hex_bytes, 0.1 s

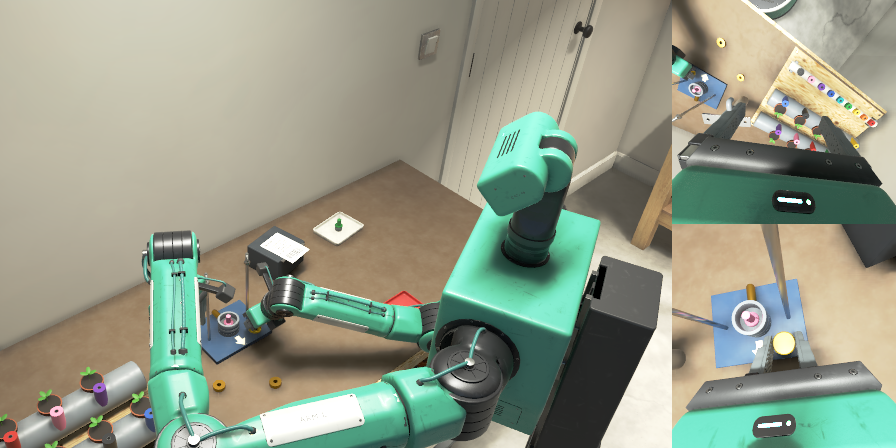R -109 1295 1264, -38 82 42, 74 0 67, 32. L -213 996 916, 0 100 0, -41 0 -91, 110. Base. Camera 1346, 4 61 79, 100 -7 0

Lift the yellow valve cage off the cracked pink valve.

7FD7FD808800800800BDA800800800800800800000800800800
